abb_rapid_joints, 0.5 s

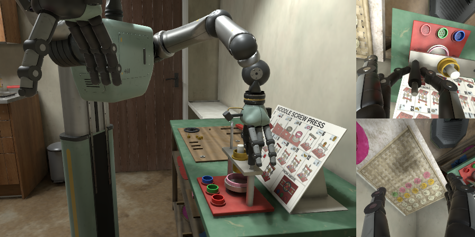R joints 5 139 -11 102 -73 46 13, 376 -547 440, 0 0 -100, 0 100 0, 126, tips 0 -75 145, 23 74 147, 0 74 147, -23 74 147. L joints 107 -8 -121 69 -64 27 115, 575 -68 193, 1 -1 -100, -59 81 -1, 17, tips 0 18 144, 23 -85 142, 0 -17 146, -23 -79 145. Torso joints 749. Base. Camera 677 -848 469, -39 89 -22, 92 40 -1
T_ROB_R: MoveAbsJ [4.7,138.6,-10.6,102.4,-73.1,46.1,12.8], vmax, fine, tool0;
T_ROB_R: g_MoveTo 126.1;
T_ROB_R: Set_thumb [0.0,-75.3,145.1];
T_ROB_R: Set_index [23.0,73.7,146.7];
T_ROB_R: Set_middle [0.0,73.7,146.7];
T_ROB_R: Set_ring [-23.0,73.7,146.7];
T_ROB_L: MoveAbsJ [107.4,-8.1,-121.1,68.7,-63.6,27.3,114.7], vmax, fine, tool0;
T_ROB_L: g_MoveTo 17.4;
T_ROB_L: Set_thumb [0.0,17.7,144.2];
T_ROB_L: Set_index [23.0,-85.0,142.4];
T_ROB_L: Set_middle [0.0,-17.4,145.7];
T_ROB_L: Set_ring [-23.0,-78.8,145.0];
Set_torso [749.1];
Set_base [0.0,0.0,0.0];

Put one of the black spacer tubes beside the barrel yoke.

T_ROB_R: MoveAbsJ [4.6,138.6,-10.5,102.4,-73.1,46.1,12.8], vmax, fine, tool0;
T_ROB_L: MoveAbsJ [105.4,-8.2,-121.6,68.3,-62.7,25.7,114.7], vmax, fine, tool0;
T_ROB_L: g_MoveTo 26.7;
T_ROB_L: Set_thumb [0.0,23.2,144.3];
T_ROB_L: Set_index [23.0,-87.9,141.6];
T_ROB_L: Set_middle [0.0,-22.3,145.7];
T_ROB_L: Set_ring [-23.0,-82.8,143.0];
